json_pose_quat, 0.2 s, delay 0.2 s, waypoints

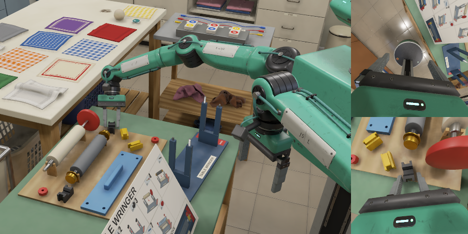R 475 -754 29, 26 55 -79, 90 -43 0, 40. L 420 57 392, 0 0 -100, 0 -100 0, 110. Base. Camera 952 572 999, -42 -72 -55, -87 48 4
{"right": {"position": [0.475, -0.754, 0.029], "rotation": [0.172, -0.801, -0.504, -0.273], "gripper": 0.040}, "left": {"position": [0.420, 0.057, 0.392], "rotation": [0.001, -1.000, 0.000, 0.001], "gripper": 0.110}, "base": [0.000, 0.000, 0.000]}

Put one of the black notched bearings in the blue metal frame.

{"right": {"position": [0.475, -0.753, 0.026], "rotation": [0.177, -0.800, -0.505, -0.272]}, "left": {"rotation": [0.000, -1.000, 0.000, 0.001]}, "base": [0.000, 0.000, 0.001]}
